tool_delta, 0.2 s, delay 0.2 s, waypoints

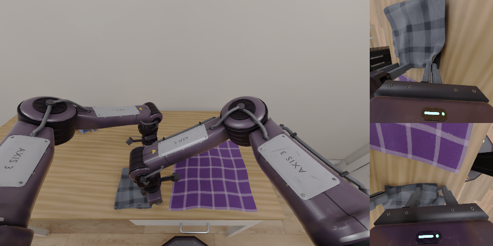R -119 635 200, -1 100 4, 28 4 -96, 54. L -155 622 319, 0 91 -41, -1 41 91, 3. Base. Head 0 45. Camera 1478, 0 71 70, 100 0 0

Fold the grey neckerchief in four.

R500501511500500501500 L500500500499500500501 B500500500 E500500
